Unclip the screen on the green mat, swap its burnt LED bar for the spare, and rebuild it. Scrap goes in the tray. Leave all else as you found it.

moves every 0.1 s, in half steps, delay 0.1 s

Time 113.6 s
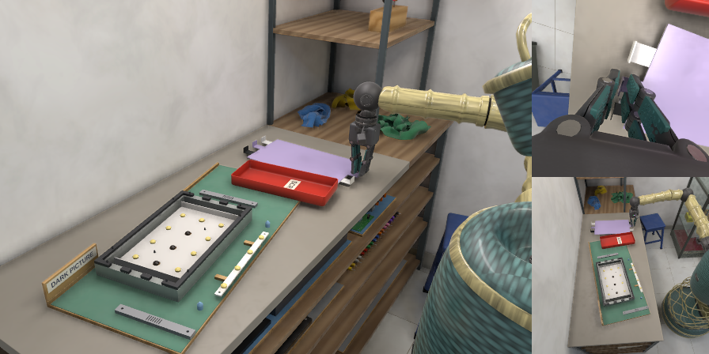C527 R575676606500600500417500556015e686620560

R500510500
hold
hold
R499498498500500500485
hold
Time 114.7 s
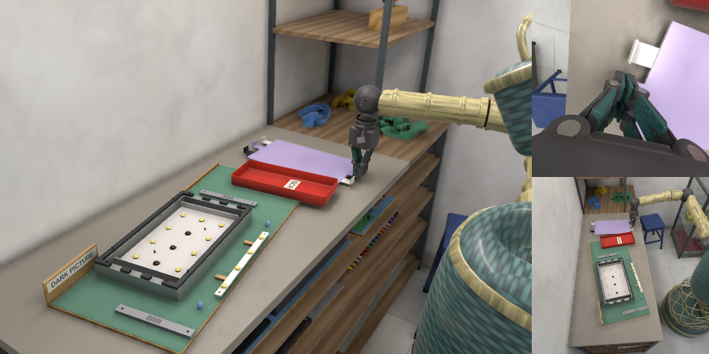C527 R575678607500600500417500556002e686621560

hold
hold
hold
R500498500500500500510
R500500500500500500509
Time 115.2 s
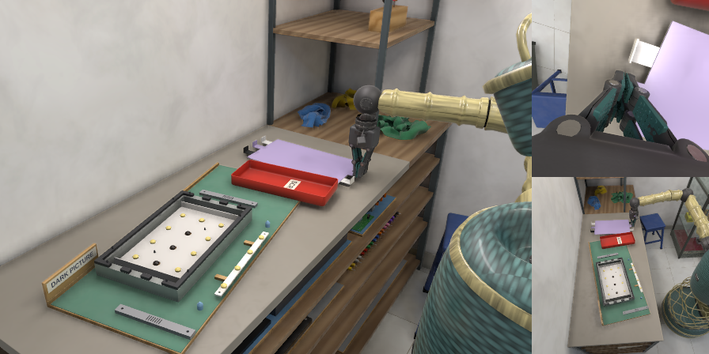C527 R575678607500600500417500556002e686621560

hold
R500498497
R500490497
R499480498
R496462498
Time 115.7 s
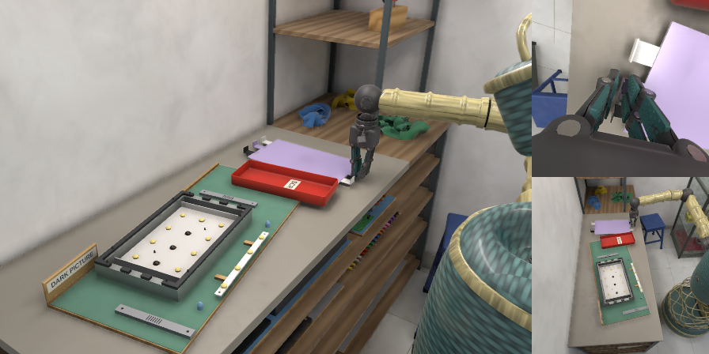C527 R575677607500600500417500556016e686621560

R492442499e491484502
R476442495500498500500
R450462490
R423478488502496499500
R402486484502494499500
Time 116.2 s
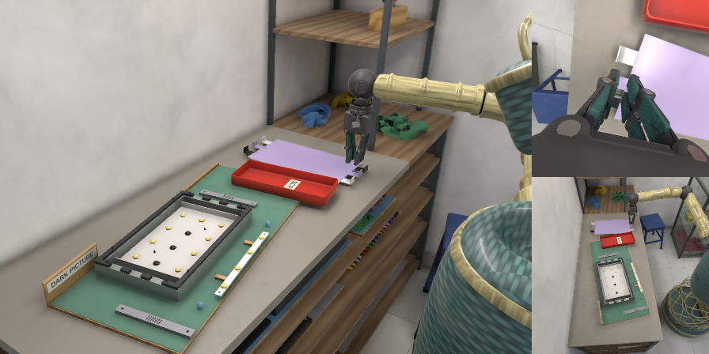C527 R568665606500600500416500555015e681614561

R390490480
R387492480500496500500e404450512
R390494480501494502500
R392496484501494502500
R395494487500494503500
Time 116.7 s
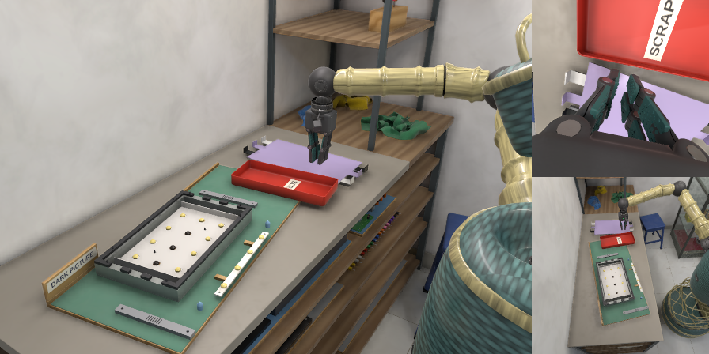C527 R538663601501600500413501550015e655597564

R392496486500494503500e400476503
R391494485501496502500e397482500
R391494485501496502500e396484496
R392494484501494502500e396488491
R392494484501494502500e399494489
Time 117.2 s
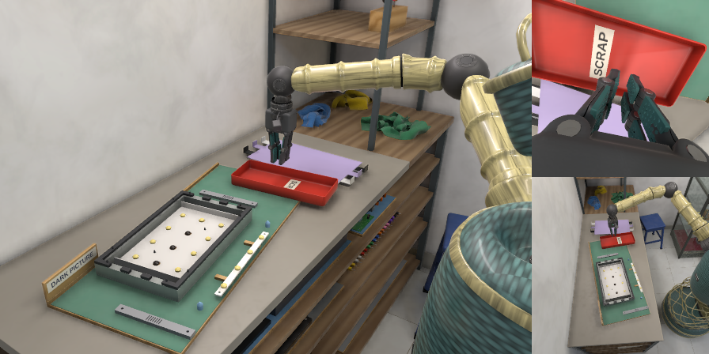C527 R508662597501600500411501546015e626590564

R406500486501496502500
R424508489
R452516493501498502500
R478524497
R493520500
